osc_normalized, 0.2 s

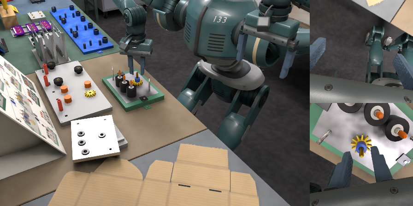R 331 -132 82, 0 0 -100, 57 -82 0, 31. L 309 319 284, 0 0 -100, 0 -100 0, 110. Base. Camera 970 606 657, -57 -57 -60, -71 70 0

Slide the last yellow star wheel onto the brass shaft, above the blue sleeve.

[0.067, -0.029, 0.128, 0.001, -0.003, 0.042, 0.44, 0.000, 0.000, 0.000, 0.000, 0.000, 0.000, -1.00, 0.000, 0.000, 0.000]
